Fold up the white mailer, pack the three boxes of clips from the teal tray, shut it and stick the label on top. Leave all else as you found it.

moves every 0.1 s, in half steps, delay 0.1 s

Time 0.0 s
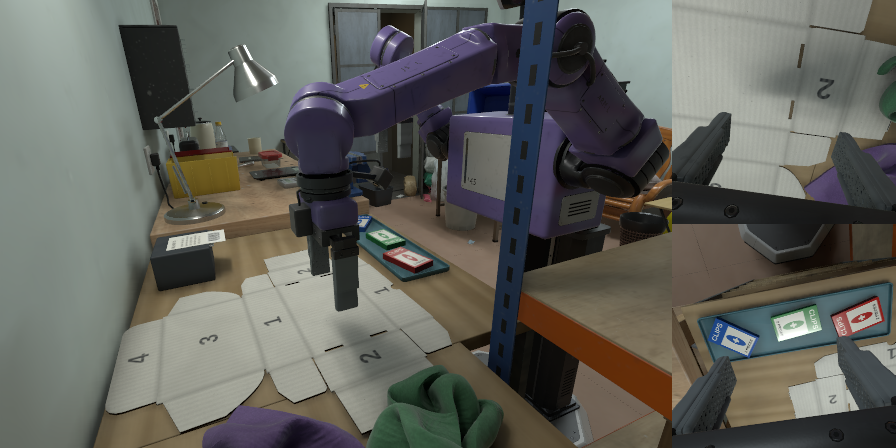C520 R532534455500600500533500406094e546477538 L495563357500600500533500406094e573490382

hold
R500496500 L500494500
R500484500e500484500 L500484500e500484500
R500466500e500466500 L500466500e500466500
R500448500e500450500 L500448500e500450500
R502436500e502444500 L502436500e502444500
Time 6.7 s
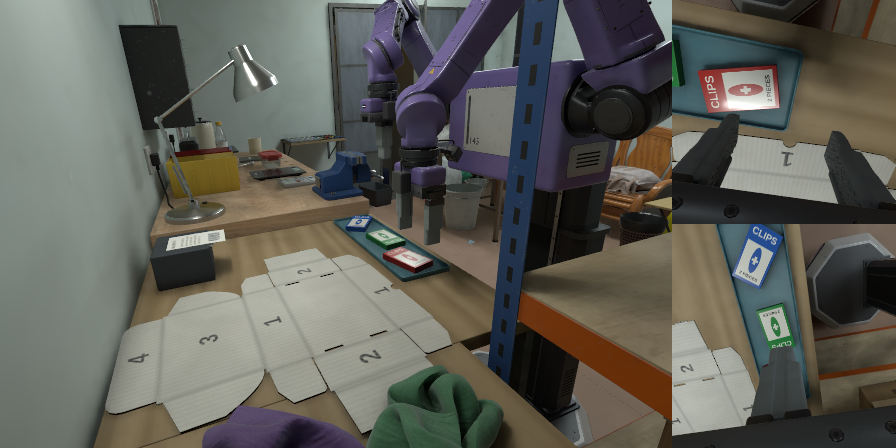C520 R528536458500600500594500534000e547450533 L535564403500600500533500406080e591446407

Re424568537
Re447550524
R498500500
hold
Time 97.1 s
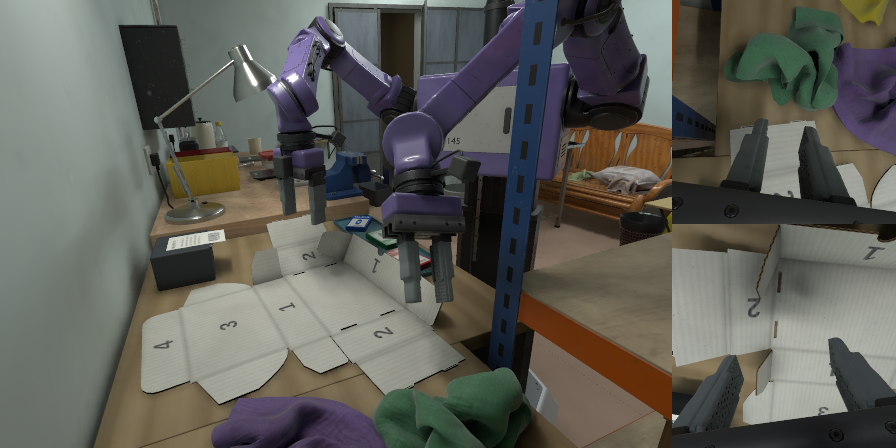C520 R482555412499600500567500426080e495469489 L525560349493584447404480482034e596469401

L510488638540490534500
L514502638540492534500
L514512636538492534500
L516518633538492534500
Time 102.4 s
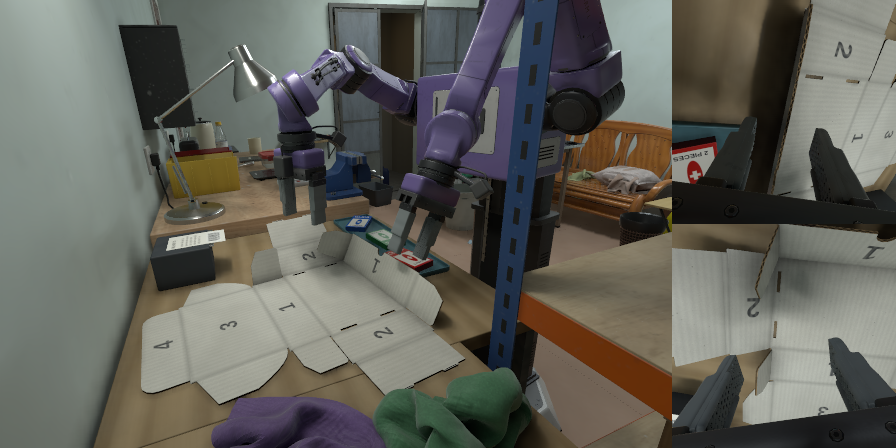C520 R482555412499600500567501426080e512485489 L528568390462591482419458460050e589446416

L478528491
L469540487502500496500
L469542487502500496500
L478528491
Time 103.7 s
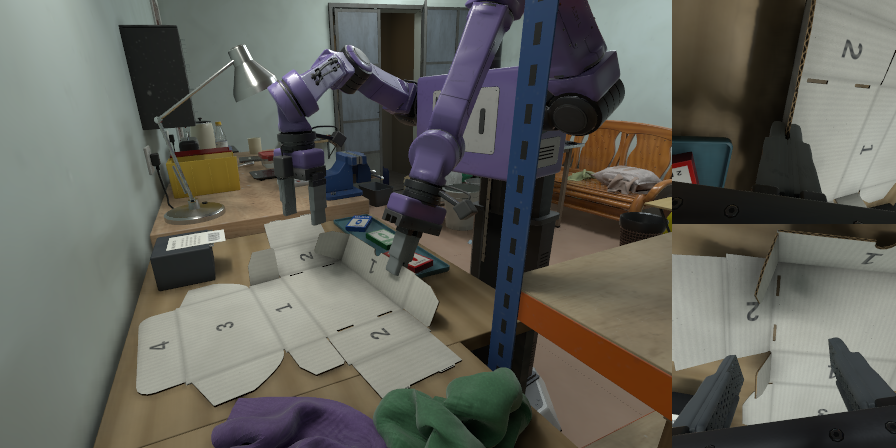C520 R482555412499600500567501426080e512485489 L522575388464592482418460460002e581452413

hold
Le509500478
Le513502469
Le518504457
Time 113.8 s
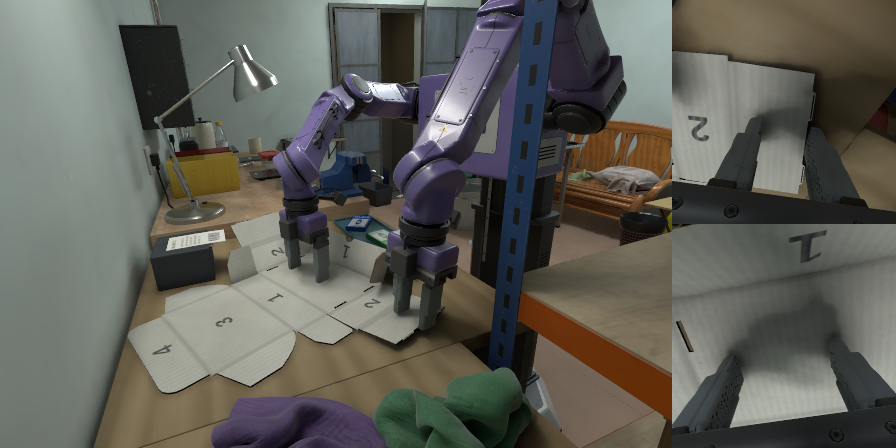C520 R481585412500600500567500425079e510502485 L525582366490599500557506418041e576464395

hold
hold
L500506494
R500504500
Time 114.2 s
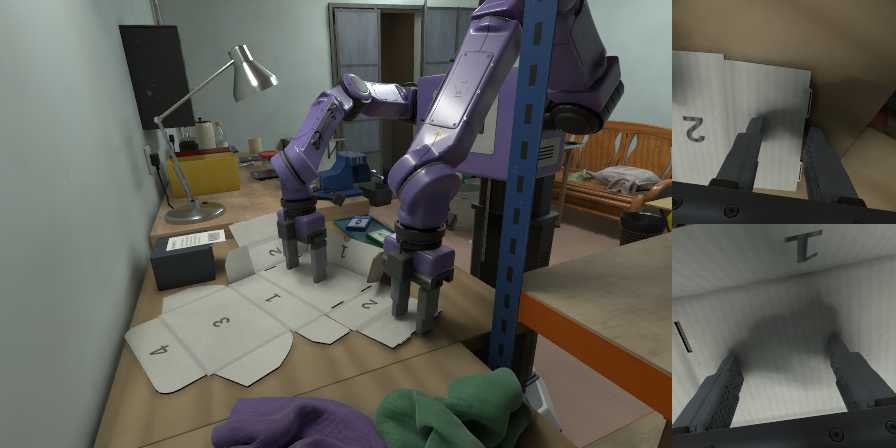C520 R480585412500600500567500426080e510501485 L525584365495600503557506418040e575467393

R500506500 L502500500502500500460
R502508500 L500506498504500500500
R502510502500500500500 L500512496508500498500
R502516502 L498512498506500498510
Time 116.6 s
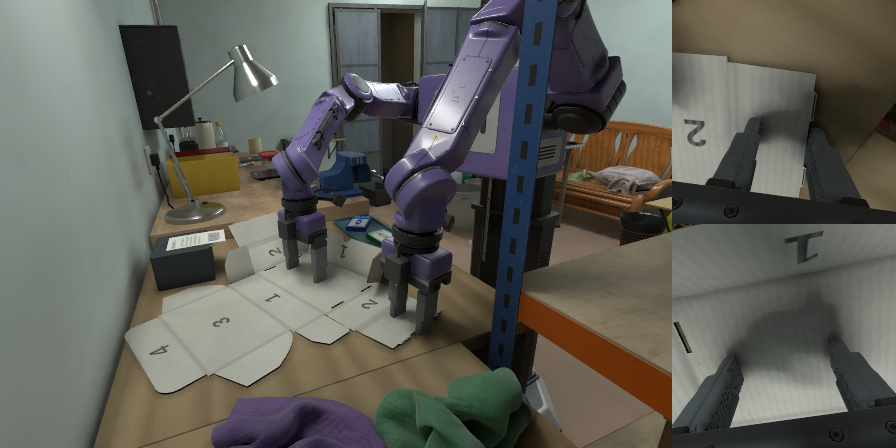C520 R480585412499600499567500426080e510502485 L524585366496600505558506419042e573469393

L488490507502502504500
L488490509500502506500
L488488509496502510500
L486484509491502514500
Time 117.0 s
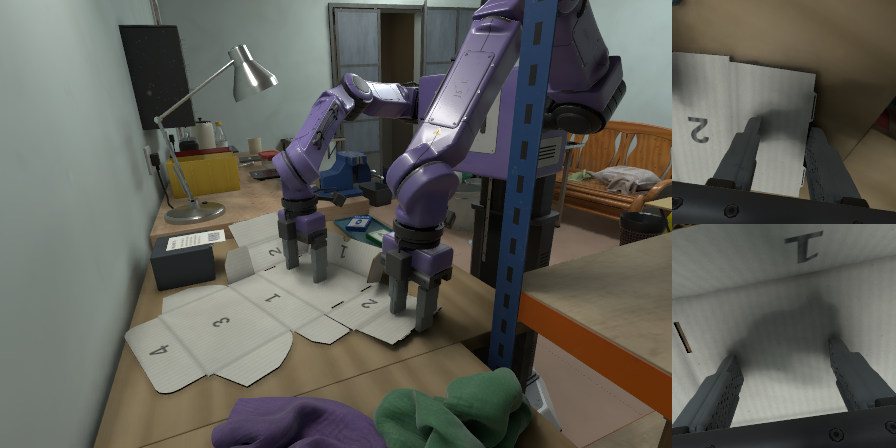C520 R480585412499600499567500426080e510502485 L524583366494600504558507419042e575467393

L484476511487502519500
L483470515483500523500
L477466519485498523500
L471466525491494518500
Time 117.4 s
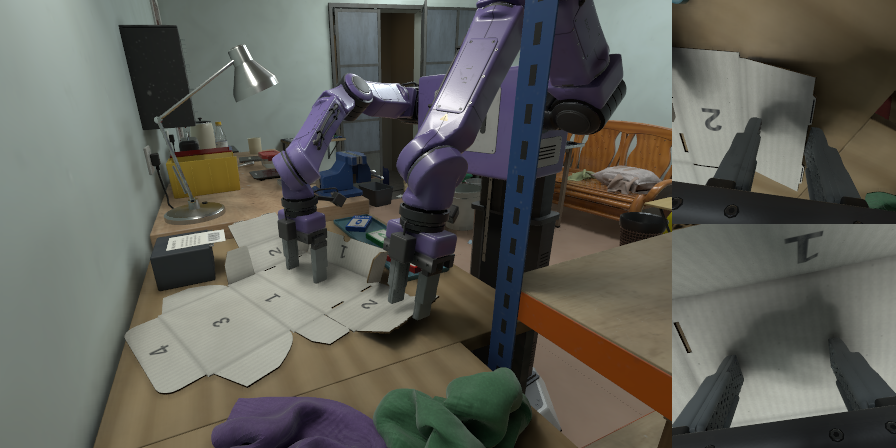C520 R480585412499600499567500426080e510502485 L523578367482598493558505418042e578460399

L463466532503488512500
L463472532516482503500
R506534502 L471492519527484485500
L486510505535490468460
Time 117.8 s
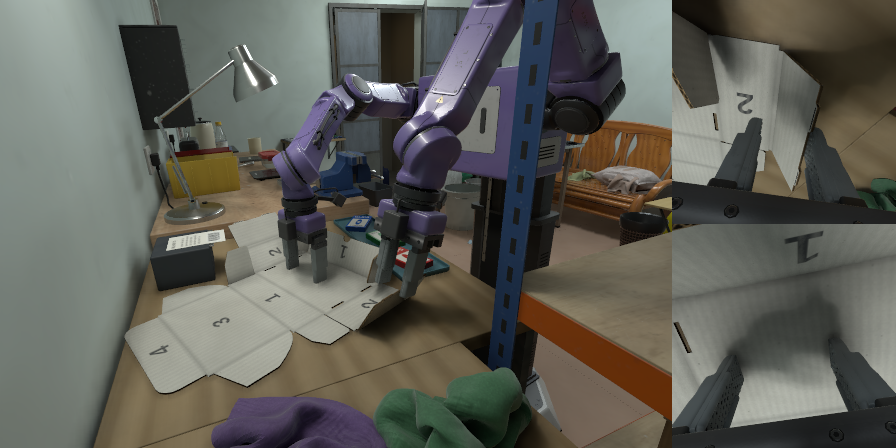C520 R480585412499600499567500426080e510502485 L518573372480598496565510424041e578458402

L494518496527498471500
L498512496515500483500
hold
L498502494
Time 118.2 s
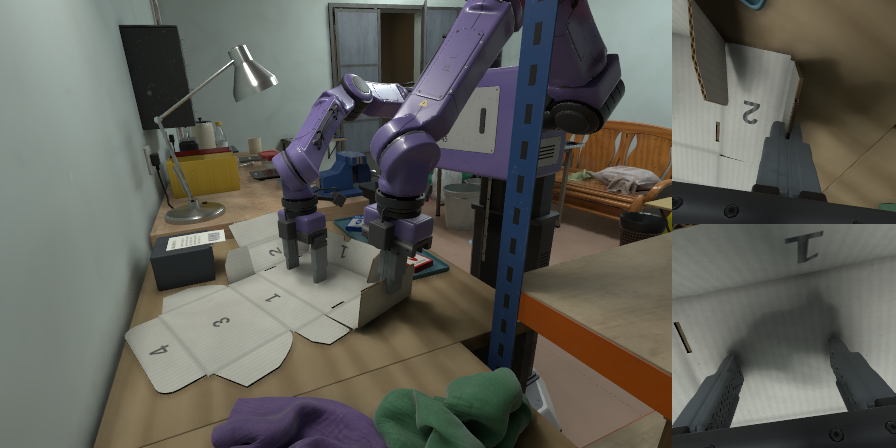C520 R480585412499600499567500425080e510502485 L518574373491599508566511426002e575463398

L498494494502500498500
L496480496504500498500
L492466500506498500500
L488456505508498502500
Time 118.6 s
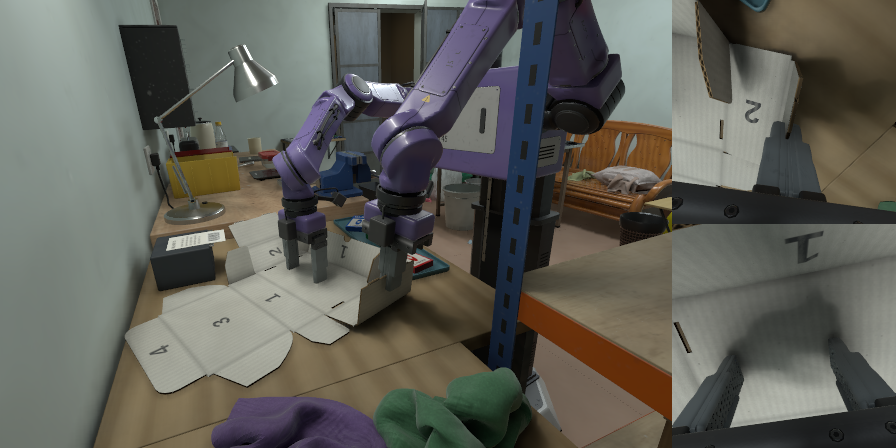C520 R480585412499600499567500425080e510502485 L517571373490599509566514426002e577461397

L481448513510500506500
L473446521512500507500
L465452530514500507500
L461460534514500509500
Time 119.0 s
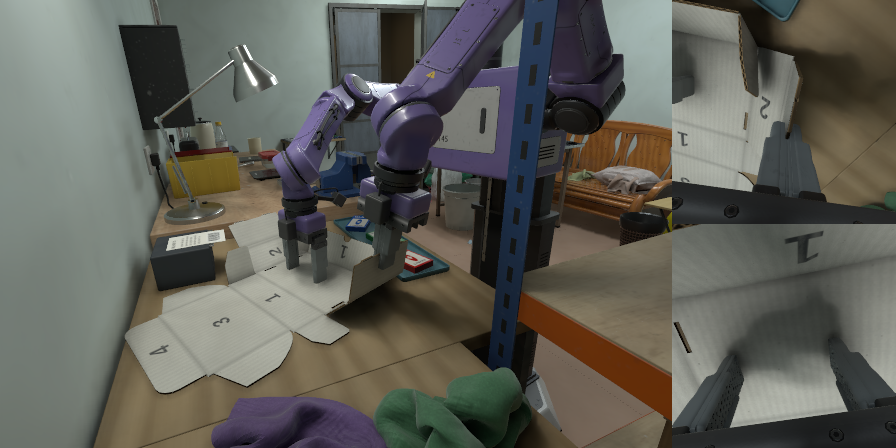C520 R480585412499600499567500425080e510502485 L514562377485598515565521427002e581458397

L458472536512500509500
R504534502 L459482534510500508500
L469490523508500506500
L482494511504500502520
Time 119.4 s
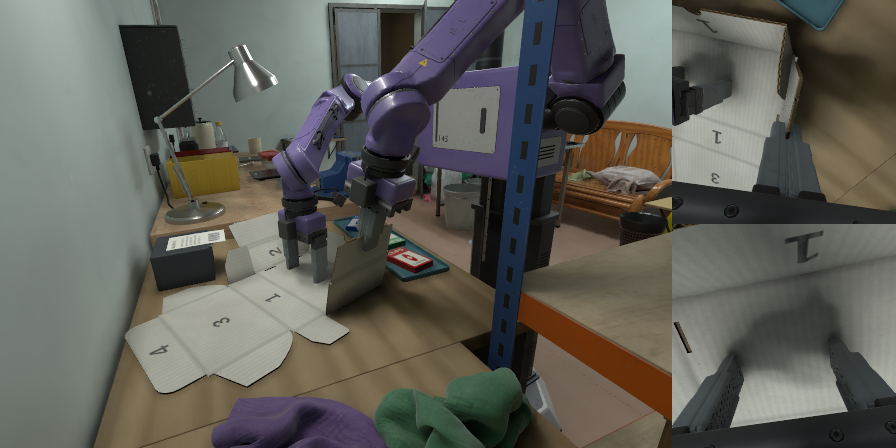C520 R480585412499600499567500425080e510502485 L508559383481596520564528429002e582458397

L494484498496498496500
L497470488487500487500
L492464462473500475500
L479464437463500468500
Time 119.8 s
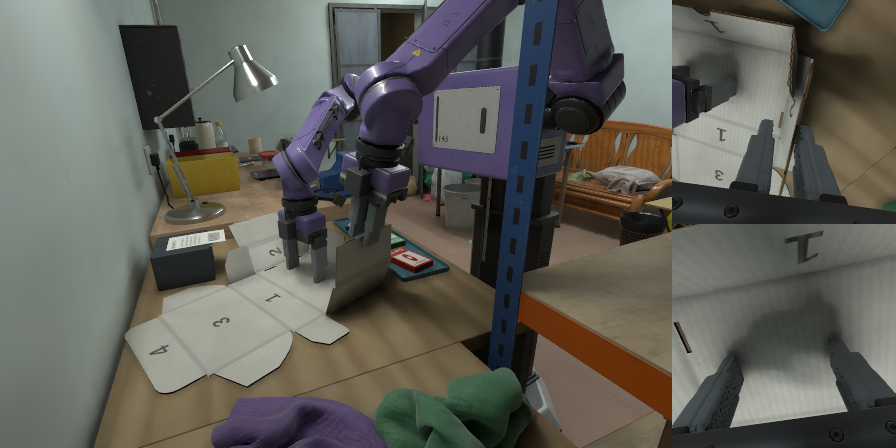C520 R480585412499600499567500425080e510502485 L508554382487598514566519427022e580456402

L456480410465498476500
L441504395475500489500
L441540395488500501500
L456574406492500504478
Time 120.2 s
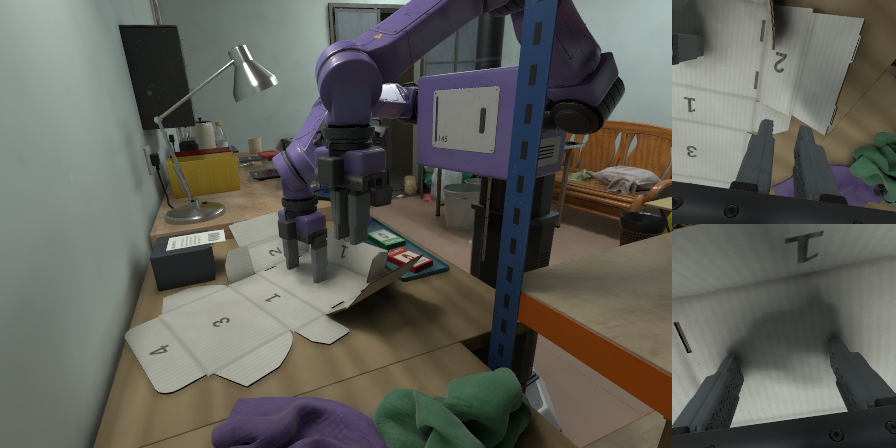C520 R480585412499600499567500425080e510502485 L500552366497600498567500426022e570465403

L479606431
L498624456
L509628476
L513616481
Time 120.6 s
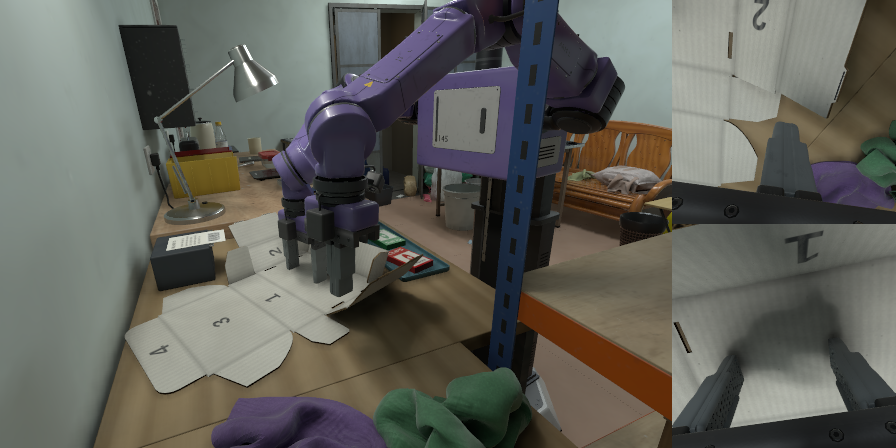C520 R480585412499600499567500425080e510502485 L499571357495600496567500426000e565477397

R506534502 L509580488
hold
hold
hold
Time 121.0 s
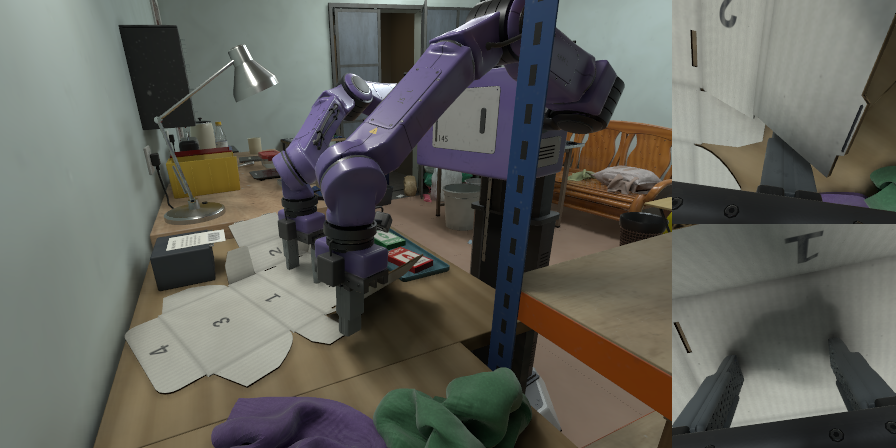C520 R480585412499600499567500425080e510502485 L500580356495600495567500426000e563482395

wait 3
L496506496
L492508496
hold
hold
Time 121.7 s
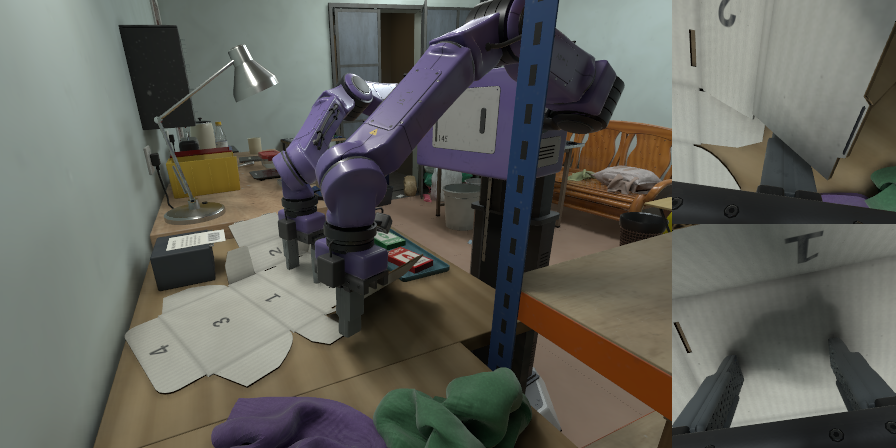C520 R480585412499600499567500425080e510502485 L500581356495600495567500426000e563482395

L496506496
hold
R504534502 L496504496
L494504498
L492514498
L490526498
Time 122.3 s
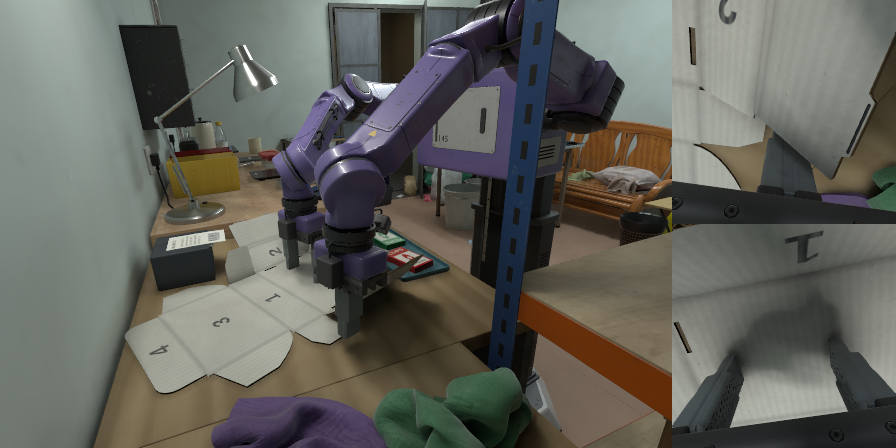C520 R480585412499600499567500425080e510502485 L500581356495600495567500426000e563483395

L490532498
L492530500
L488522505
L485514513
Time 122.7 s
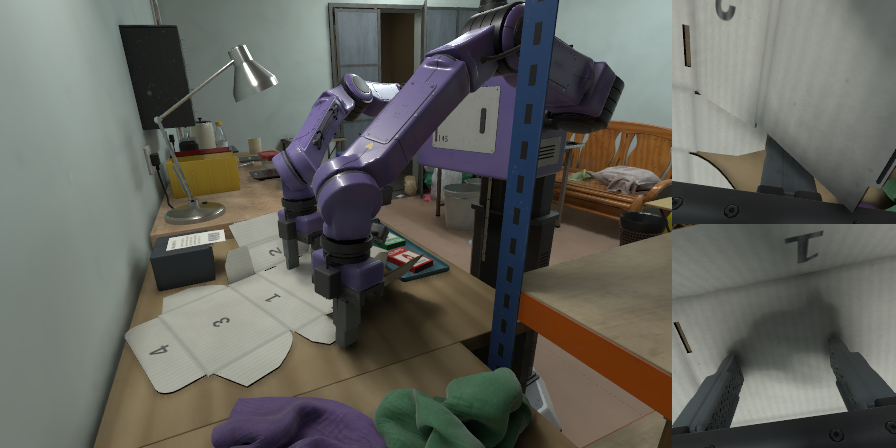C520 R480585412499600499567500425080e510502485 L499586356495600495567500426000e561486395

L483502513
L486492509
L488480507
L486472507
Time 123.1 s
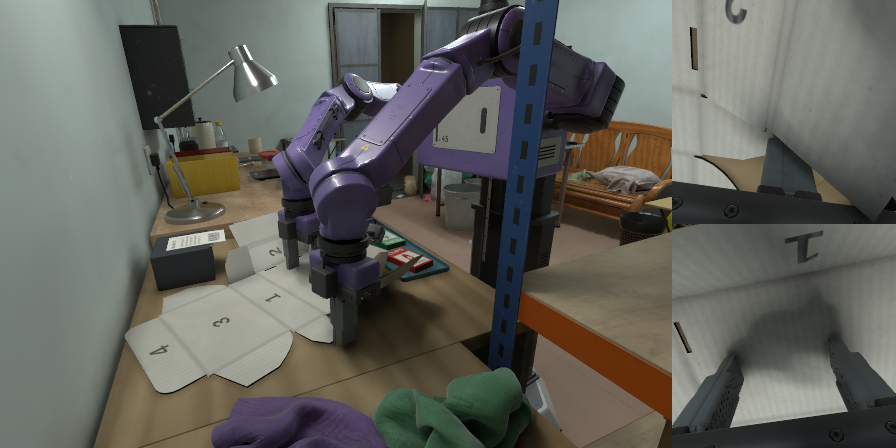C520 R480585412499600499567500425080e510502485 L498584357495600495567499426000e561486396

L484468511500500504500
L481466515498500506500
L477464519498500510500
L473466525499500514500
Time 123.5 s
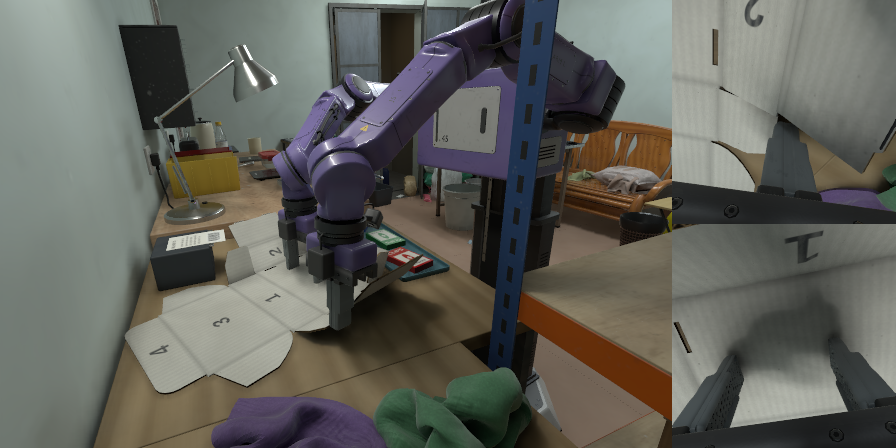C520 R480585412499600499567500425080e510502485 L496577359493600493567500426000e562481398

L467470531503500518500
L464474538505500522500
L458484544507498524500
L454488542505498524500
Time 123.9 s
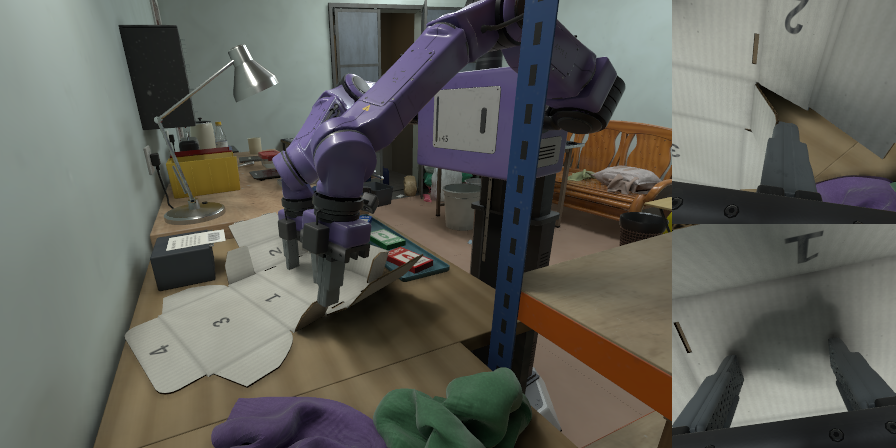C520 R480585412499600499567500425080e510502485 L491572365481598495567509426000e565474400

L454500544507498524500
R504534502 L454510544509498524500
L458524542511498520500
L460536538511498514500
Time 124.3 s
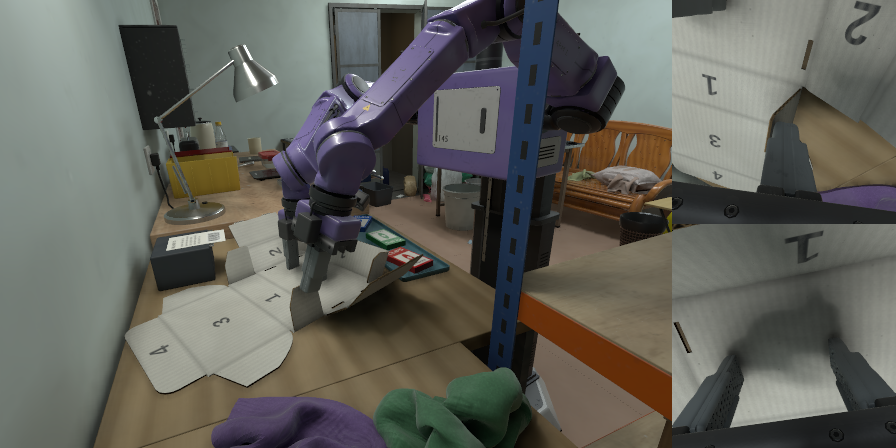C520 R480585412499600499567500425080e510502485 L484572373467594498565522428000e565473400

L463548534508500508500
L469552527
L481534513
L496504498
